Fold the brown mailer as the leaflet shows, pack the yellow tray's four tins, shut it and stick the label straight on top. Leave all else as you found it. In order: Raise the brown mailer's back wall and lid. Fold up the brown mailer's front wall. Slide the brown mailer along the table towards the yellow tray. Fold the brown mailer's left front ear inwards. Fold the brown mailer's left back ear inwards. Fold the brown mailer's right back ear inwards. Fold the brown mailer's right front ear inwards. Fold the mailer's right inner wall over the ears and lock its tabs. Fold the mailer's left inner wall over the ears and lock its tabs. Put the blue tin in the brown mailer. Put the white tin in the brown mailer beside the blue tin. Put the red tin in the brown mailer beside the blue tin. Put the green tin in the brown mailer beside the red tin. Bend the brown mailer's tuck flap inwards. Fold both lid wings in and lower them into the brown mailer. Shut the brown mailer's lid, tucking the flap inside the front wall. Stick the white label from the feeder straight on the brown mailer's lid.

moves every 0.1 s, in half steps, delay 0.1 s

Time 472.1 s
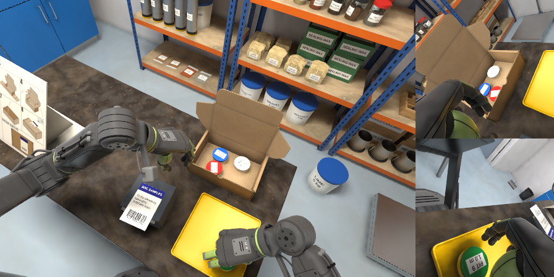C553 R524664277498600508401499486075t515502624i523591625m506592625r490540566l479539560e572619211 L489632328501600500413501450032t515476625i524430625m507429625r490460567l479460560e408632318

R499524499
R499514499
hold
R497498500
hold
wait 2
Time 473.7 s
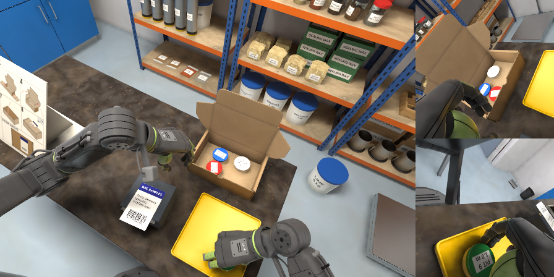C553 R524668277498600508401499486055t515512624i523582626m506582625r490540566l479539560e571620211 L489632328501600500413501450032t515476625i524430625m507429625r490460567l479460560e408632318

Rt500501500i500488500m500491500
Rt500502499i500500499m500499499
Rt501513498i500499499m500497498r500500498l500500498
Rt502524497i499497499m500496498r500500497
Rt502523497i499492499m500491498l501500497
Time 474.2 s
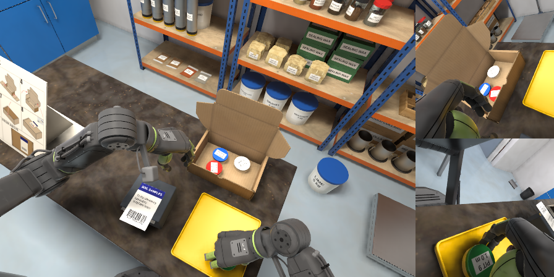C553 R524668277498600508401499486051t515512624i524578625m506578625r490540566l479539560e571620211 L489632328501600500413501450032t515476625i524430625m507429625r490460567l479460560e408632318

Rt501522496i499488498m500487497r500500497l501500497
R499482501i499487498r500500497
R498456504l500500498
R501432516r500500497l500500498
R503418535
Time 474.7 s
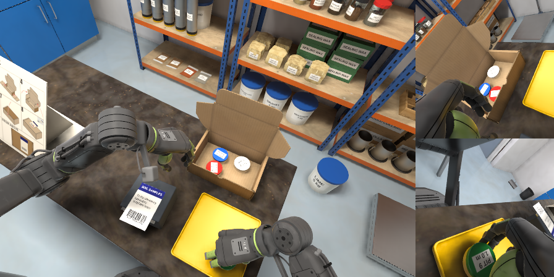C553 R524664278498600508401499486048t515515624i524578625m507578625r490540561l479539555e571619212 L489632328501600500413501450032t515476625i524430625m507429625r490460567l479460560e408632318

R507418557500502500500t501522496r500501497l500501498
R508428572500508500500
R509446588500518500500
R512466602500530500500t502522496r499501498l500501498
R516480612500540500500
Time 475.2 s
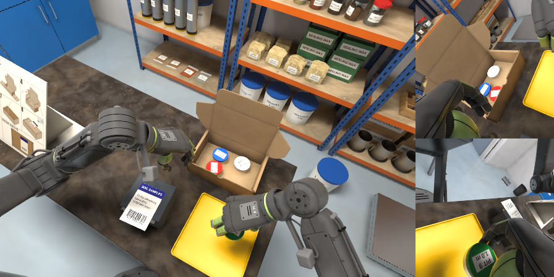C553 R527645294499600508400499493048t515515624i524578625m507578625r490541558l479540553e571616228 L489632328501600500413501450032t515476625i524430625m507429625r490460567l479460560e408632318

R516488618500542500500e480488572
R516492618501544499500r500502499l500501499
R516494618501544499500
R515508602501538499500
R511530578503528497500
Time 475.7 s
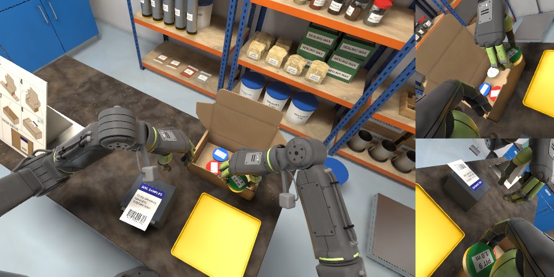C553 R531642326501600507405499531048t515515624i524578625m507578625r490543556l478542551e565613248 L489632328501600500413501450032t515476625i524430625m507429625r490460567l479460560e408632318

R506554547503518497500
R504572521
R503580506
R501578499
R501562499
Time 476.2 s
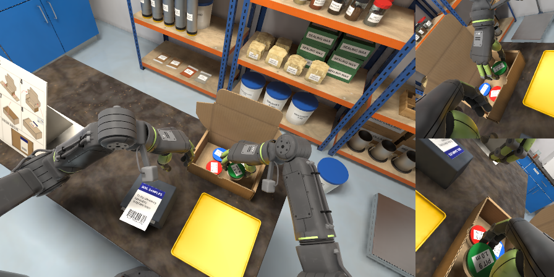C553 R534659338503600507410500544048t515515624i524578625m507578625r490543556l478542551e558618253 L489632328501600500413501450032t515476625i524430625m507429625r490460567l479460560e408632318

R500544500
R497524500
hold
hold
R499500499
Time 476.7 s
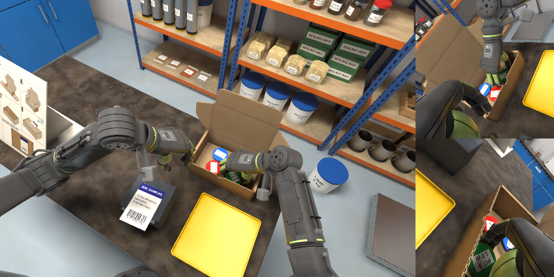C553 R534668338503600508410499544048t515515624i524578625m506577625r490543556l478542551e556621253 L489632328501600500413501450032t515476625i524430625m507429625r490460567l479460560e408632318

hold
Rt501512499i499494500m500494499 L501504513504514499500m500501500
Rt499500500i500499500m500499500 L506514536513538496500
R497484497t500498500i500502500m500502500 L510522551519554493500
R496460496t500496500i500504500m500504500 L511524558521560493500
R495432489t500495500i500508500m500508500r500499502l500499501 L510522560521562493500
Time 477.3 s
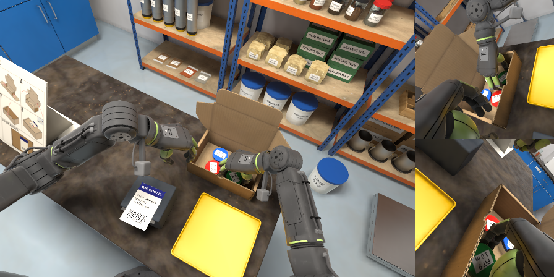C553 R534667338503600508410499544051t515512624i524578625m506578625r490543556l478542551e556621253 L490635335504600507404506472031t515476625i524430625m507430625r490460567l479460560e403630320

R489414477m500507500r500497503l501497503 L511522558521562493500
R488412473499504501500i500504500m500504500r500499505l500499504e529470489 L513526560520560492500
R489420480497510503500t500499500r500499503l501498504 L511528561521560493500
R494426494496524504500r500501505l501499506 L509532553519552493500
R498428510491544505500t500501500r500499505l501499504 L505534534514536495500
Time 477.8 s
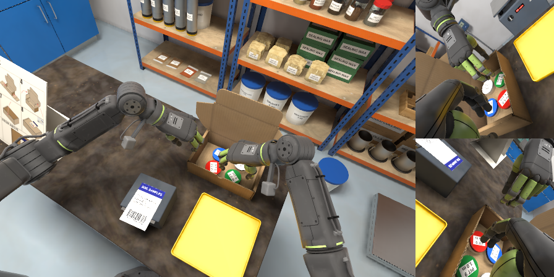C553 R531645333503600507413499549064t515507624i524586625m507586625r490541560l478540555e563613250 L495643354519596521407511534031t515476625i524430625m507430625r490460567l479460560e402624324

R500430520489556508500r500499505l500500503 L501528513509520497500
R502434526489562508500 L499512501
R505440528489562508500l500500501 L499500499
R505442528489562508500
R506444530489562508500
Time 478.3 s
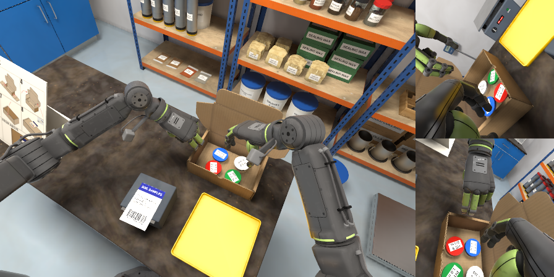C553 R532630339498600497444501583063t515508624i524586625m507586625r490540566l478539559e564608254 L496648357524595522412511546031t515476625i524430625m507430625r490460567l479460560e402625324

R506444530490562510500
R505444528490562510500
R505444528490562507500
R506444530489562505500
R508442531489562508500
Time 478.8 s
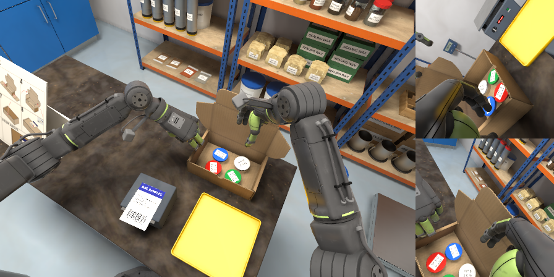C553 R534614348485598491504510599063t515508624i524586625m507586625r490540566l479539559e560596264 L496648357524595523412511546031t515476625i524430625m507430625r490460567l479460560e403625324

R511442537490556507500
R516448543491546505500
R523454553496530504500
R530458566499514501500
R528466559
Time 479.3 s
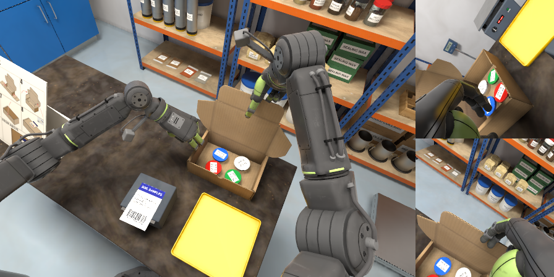C553 R537601359476597491541519589062t515508624i524586625m506585625r490540566l479539559e552585274 L495648357524595523412511546031t515476625i524430625m507430625r490460567l479460560e402625324

R515482530
R506494506
hold
hold
hold
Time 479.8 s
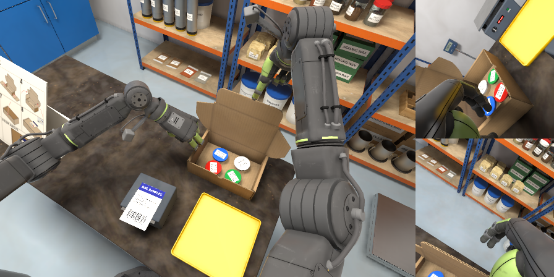C553 R541597367475597491543519588063t515508624i524586625m506585625r490540566l479539559e544576279 L495648357524595522412511546031t515476625i524430625m507430625r490460567l479460560e402625324

hold
R499500496 L500498497
R500500494 L502496496
hold
hold
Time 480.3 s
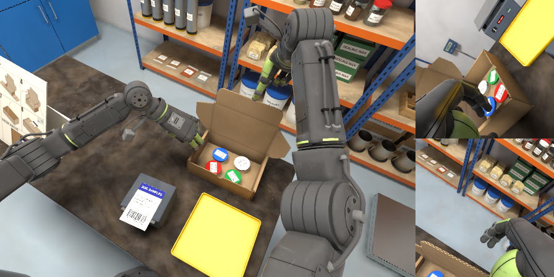C553 R541597367476597492543519588063t515508624i524586625m506585625r490540566l479539559e545577279 L496648357524595522412511546031t515476625i524430625m507430625r490460567l479460560e402625324

hold
R499518496t500505500i499495500m500495500 L500508497
R499540496 L500518497
R502550496499500501500i500495500m500495500 L500518497
R500548497t500504500i500495500m500495500 L500514497
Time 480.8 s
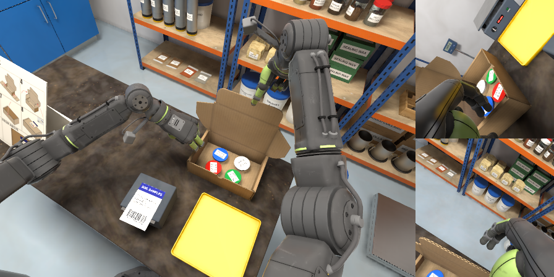C553 R541603367476597491543519588055t515512624i523582625m506581625r490540566l479539559e546580278 L496650357524595522412511546031t515476625i524430625m507430625r490460567l479460560e403626324

R499546496t500504500i500495500m500495500e509522495 L499510499
R499544496t500504500i500495500m500495500e507522493 L499508499
R500534494500502500500t500504500i500495500m500495500 L499508499
R499526496t500504500i500495500m500495500
R500514497t500504500i500495500m500495500
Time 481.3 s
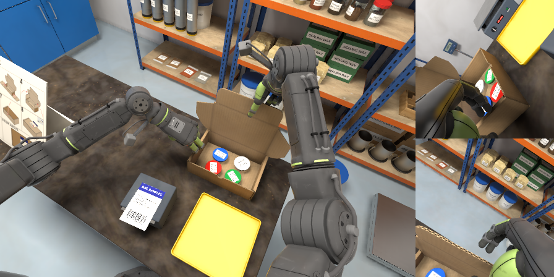C553 R541615366475596491543520588041t515518624i524574625m506573625r490540566l479539559e548588276 L496652357525594522412512546031t515476625i523430625m507430625r490460567l479460560e402627323

R499504496t500504500i500495500m500495500 Li500500501
R497498494501500499500t500504500i500495500m500495500
R497496494t500505500i500495500m500495500
Rt500505500i500495500m500495500
R499496496501500499500t500505500i500495500m500495500 Li501499500
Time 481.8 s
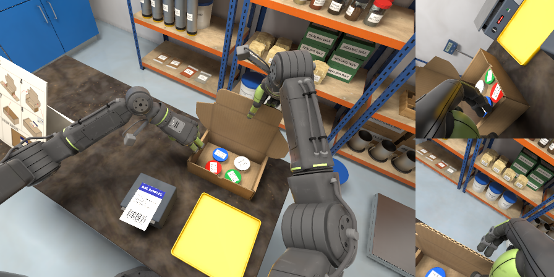C553 R541616365476597491544519588027t515524625i524566626m506566625r490540566l479539559e549589276 L496652357525594522412512546031t515476625i523431626m507430625r490460567l479460560e403627323

Rt500505500i500495500m500495500
R497498494t500505500i500495500m500495500
R497498494503500500500t499505500i500494500m500494500
R497498494t499505500i500494500m500494500
R497498494t500505500i500494500m500494500
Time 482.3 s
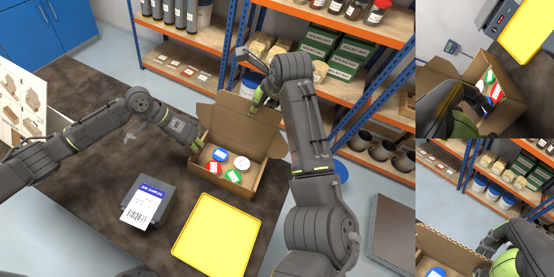C553 R541616365476597493544517588013t515531625i524559626m506558626r490540566l479539559e550590275 L496652357525594522412512546031t515476625i524430625m507430625r490460567l479460560e403627323

R499498496503500497500t500505500i500494500m500494500
R500498497514500492500t500506500i500494500m500495500
R500500497526500486500t500505499i499498499m500498499
R499502496533500485500t502517494i498494496m499494496r500500498l500500498 Li500499501
R499502496533500485500t504530486i497489493m499489492r500500497l501500497
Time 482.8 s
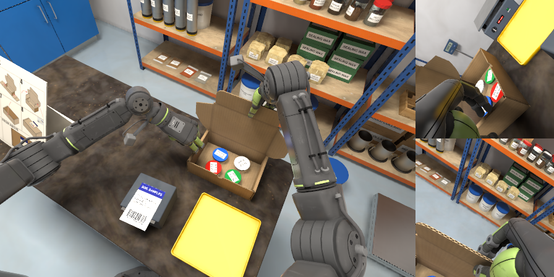C553 R540615364483598505544503590003t515533625i523551625m506551625r490541566l479539560e553594271 L496652357525594522412512546031t515476625i524430625m507430625r490460567l479460560e403627323

R500504497533500485500t505538479i497486492m498486490r500500497
R501504499534500484500t505537480m498488492r500500497l501501497
R501504499534502484500t505538480i497488494m497488493r500500497
R503506500534502484500i499487494r500500497 Li501498500
R503508500534502484500i498488494r500500497l500500498
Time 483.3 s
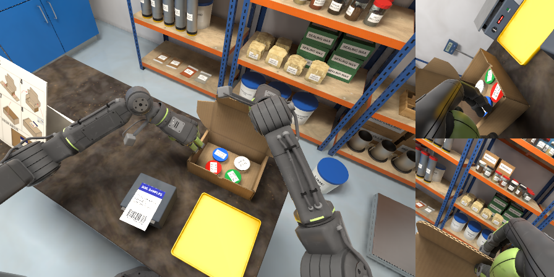C553 R541616365497594534542470586000t515536624i523547623m506548622r490542563l479540556e559604262 L496652357525594522412512546031t515476625i523430626m507430625r490460567l479460560e403627323

R501510499534502484500i496489495l500500498
R503512500534502484500e501540469
R503514503534502484500r500500497l500500498e496542470
R504514502534502484500i501486493e491546473
R504516502534504484500e484552474 Li501499501
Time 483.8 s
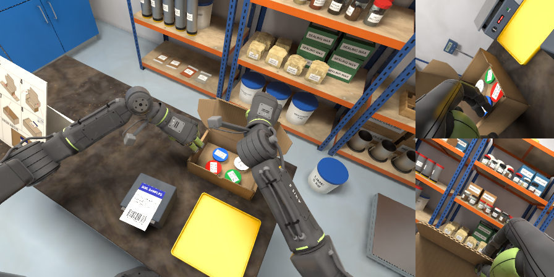C553 R541617366509579561534440572000t514536624i518548623m506548623r490543561l479541554e561614253 L496652357525594522412512546031t515476625i524430625m507430625r490460567l479460560e403626323

R504516502534504484500r500500497l500501498
R504518504534502484500
R504518504534502484500
R504520504534502484500
R504520504534502484500
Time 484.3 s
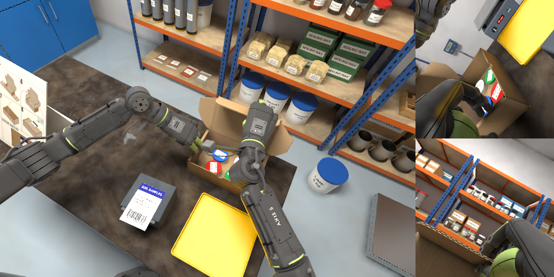C553 R542619368520551584522414547000t515536624i521548623m506548623r490544560l478541552e553630246 L496652357525594522412512546031t515476625i524430626m507430625r490460567l479460560e403626323

R506522506533502485500e448550492
R507522507533502485500e462530501
R507524507533502485500e474514511
R507524507533502485500
R504522507531500487500t504536481i498486493m499486492r500500498l500500499 Li500499500
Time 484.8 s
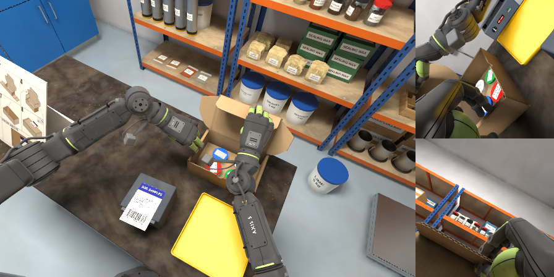C553 R543622370527520594509402518000t515537624i521548624m506549623r490544559l478541552e545636246 L496652357525594522412512546031t515476625i524430626m507430625r490460567l479460560e403626323

R501516504520500492500
R501510501
hold
hold
R497498491481502509500t501519493i498493497m500493496
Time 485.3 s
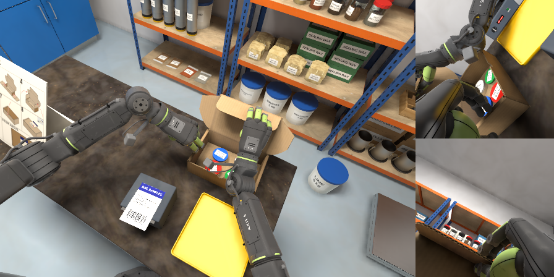C553 R544623370527510596505401509000t515537624i523548624m505549623r490544558l478541551e544635249 L496652357525594522412512546031t515476625i523430625m507430625r490460567l479460560e403627323

R495490483466502519500t500501500i499500500m500499500r500500501
R492486480463500519500t500498500i500502500m500502500r500500501
R493484481466500516500t500496500i501504500m500504500e503508483
R492482483469500516500t500490500i501515501m500512500r500499501l500499501e531482495
R491480481466500516500t500480500i502525500m500520500r500498504l501497503e552460503
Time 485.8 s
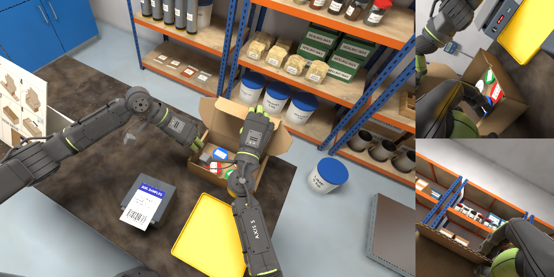C553 R541620366523542588520410538007t515532624i523554625m506555624r490544559l478541551e546638243 L496652357525594522412512546031t515476625i523430625m507430625r490460567l479460560e403627323

R489478477463500519500i501522500m500521501r500496505l500498505e556448510
R485474470466498516500t500490500i500512500r500497504l500499503
R480470464473498512500t500499500m500506501r500498503l500500502 L497506500
R478466460484500507500t500502500l501500502 L497492500
R478462457r500500502 L497476500
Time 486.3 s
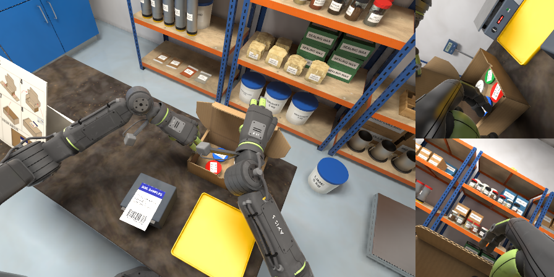C553 R537615358517565574529425560044t515517624i523575625m506575625r490540565l478539556e556628244 L496652357524594522412512546031t515476625i524430625m507430625r490460567l479460560e403627323

R478458454 L499460499i501500500
R478458454l500500502 L497458497i500501500
R485474470 L499472496
R495488489l500500502e506492500 L499488499
hold
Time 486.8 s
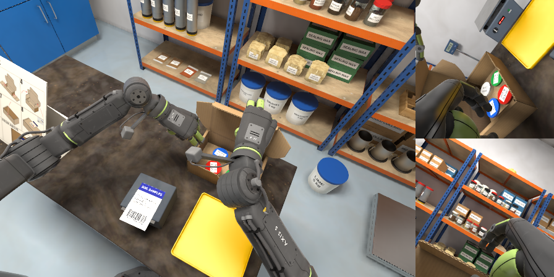C553 R533607348516566573529426561042t515518624i523575625m506575625r490540566l479539559e558626243 L496644357524594523412511546031t515476625i524430626m507430625r490460567l479460560e403624325

L500498500
hold
hold
hold
L499498496
hold
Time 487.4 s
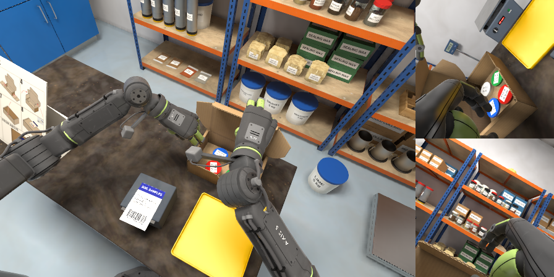C553 R533607349516566573529426561042t515518624i523575625m506575625r490540566l479539559e559626243 L496644357524595523412511546031t515476625i524430626m507430625r490460567l479460560e403624325

hold
hold
R530504485491504522500 L497484511484482498500t500505500i500495500m500494500
R560510470481508546500 L494470522468462498500
R574514465478510555500 L494464528462452498500
R576514463476512553500e532476467 L494466528463452496500
